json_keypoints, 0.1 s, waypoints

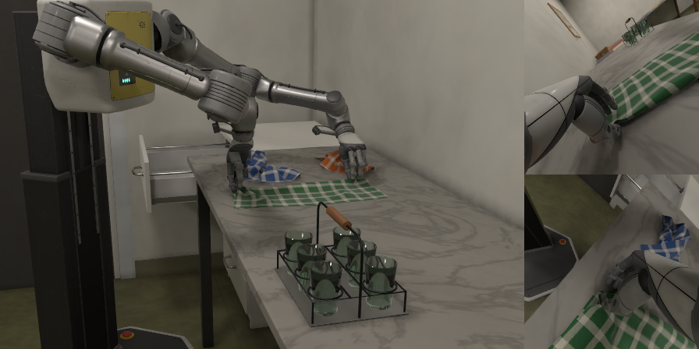R 330 214 826, 22 -32 -92, -52 76 -38, 31, tips 15 27 134, 26 74 136, 7 74 135, -11 44 71. L 636 424 828, 17 -24 -96, -55 78 -30, 30, tips 15 -27 134, 25 -74 135, 7 -74 135, -11 -44 71. Base. Camera 938 -1341 1319, -31 91 -26, 95 32 0
{"right": {"points": [304.3, 251.9, 936.7, 343.6, 194.7, 835.6, 317.1, 233.4, 816.1], "thumb": [14.7, 27.1, 134.5], "index": [25.8, 73.9, 135.8], "middle": [7.0, 74.1, 134.9], "ring": [-10.5, 43.5, 71.2]}, "left": {"points": [616.0, 453.5, 942.4, 622.5, 444.2, 820.3, 650.0, 404.6, 835.2], "thumb": [14.7, -27.2, 133.8], "index": [25.5, -73.8, 135.1], "middle": [6.6, -73.9, 135.0], "ring": [-10.5, -43.5, 70.8]}, "base": [0.0, 0.0, 0.000]}

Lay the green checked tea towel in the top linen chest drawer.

{"right": {"points": [302.9, 254.1, 953.1, 342.4, 196.8, 852.0, 315.6, 235.7, 832.4], "thumb": [14.9, 27.1, 134.1], "index": [25.8, 73.3, 136.1], "middle": [6.9, 73.9, 135.1], "ring": [-10.5, 42.7, 70.2]}, "left": {"points": [614.7, 455.3, 949.7, 621.0, 446.2, 827.5, 649.0, 406.0, 842.7], "thumb": [14.9, -27.5, 133.7], "index": [25.5, -74.4, 135.2], "middle": [6.3, -73.9, 135.0], "ring": [-10.5, -44.2, 70.4]}, "base": [-0.1, 0.9, 0.000]}
